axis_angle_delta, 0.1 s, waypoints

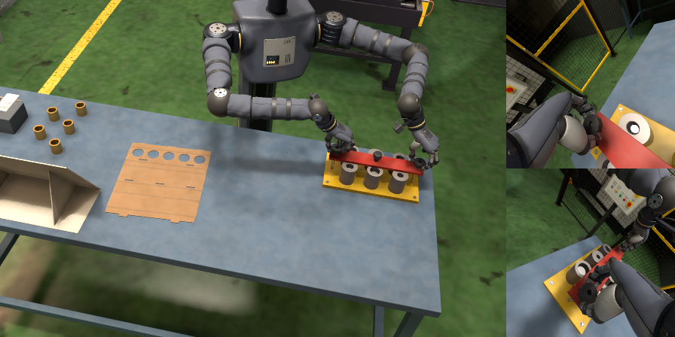R 508 105 121, 0 -1 -100, 12 99 -1, 31, tips 14 23 124, 23 70 125, 5 69 125, -10 40 62, -21 40 56. L 636 364 120, 0 1 -100, -80 -60 0, 31, tips 17 -23 124, 24 -70 125, 5 -70 125, -10 -40 62, -21 -39 56. Base. Camera 1678 -592 1371, -66 22 -72, 27 96 5

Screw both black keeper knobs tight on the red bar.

right position: 0.0 0.1 0.0; rotation: 0.00 0.00 -1.00 39.9; gripper: 1.7; thumb: 0.6 4.1 -1.7; index: -0.2 -2.3 -0.7; middle: 0.0 -1.8 -0.8; ring: 0.0 0.0 -0.4; little: 0.0 0.0 -0.3
left position: 0.1 0.1 0.0; rotation: -0.01 0.00 -1.00 39.5; gripper: 1.7; thumb: 0.3 -3.8 -1.6; index: -0.3 2.1 -0.7; middle: 0.0 2.1 -0.8; ring: 0.0 0.0 -0.4; little: 0.0 0.0 -0.2
base: 0.0 0.0 0.0
